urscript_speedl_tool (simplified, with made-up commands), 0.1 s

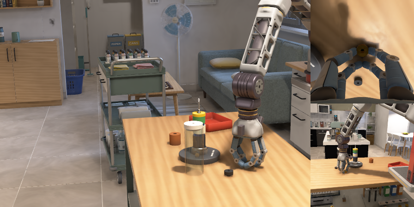R 274 557 1501, 0 100 0, 79 0 -62, 22, tips 18 -18 147, 18 20 147, -18 6 142, -18 -6 142. Camera 572, -1 23 97, 100 3 0

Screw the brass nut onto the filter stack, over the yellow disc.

speedl(in_tool([-0.001, 0.004, -0.029, 0.00, 0.00, 0.00]), a=5)
rq_move(240)
set_thumb([0.000, 0.000, 0.000])
set_index([0.000, 0.000, 0.000])
set_middle([0.000, 0.000, 0.000])
set_ring([0.000, 0.000, 0.000])
